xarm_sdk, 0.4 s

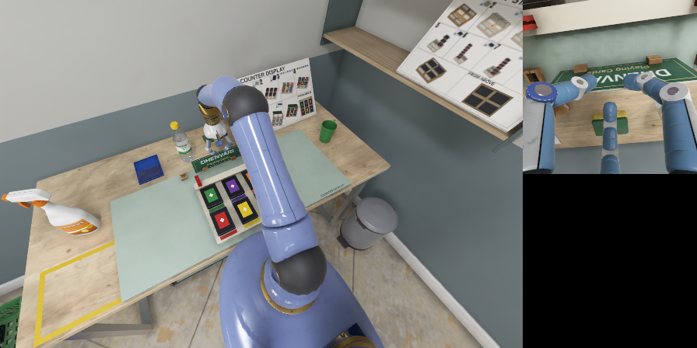R 637 -15 124, 0 1 -100, 60 80 1, 36, tips 0 -26 146, 22 13 146, -22 13 147. Base. Camera 5 116 779, 52 -28 -81, -47 -88 0
arm.set_servo_cartesian([637.4, -15.0, 123.9, 179.6, -0.3, 143.3])
arm.set_gripper_position(213)
arm.move_thumb(0.0, -25.6, 146.2)
arm.move_index(22.2, 13.0, 146.4)
arm.move_middle(-22.4, 13.2, 146.6)
base.move(0.0, 0.0, 0.0)

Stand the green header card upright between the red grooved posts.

arm.set_servo_cartesian([648.9, -0.3, 122.0, 179.6, 0.1, 150.4])
arm.set_gripper_position(212)
arm.move_thumb(0.0, -25.7, 146.1)
arm.move_index(22.3, 13.0, 146.4)
arm.move_middle(-22.2, 13.0, 145.9)
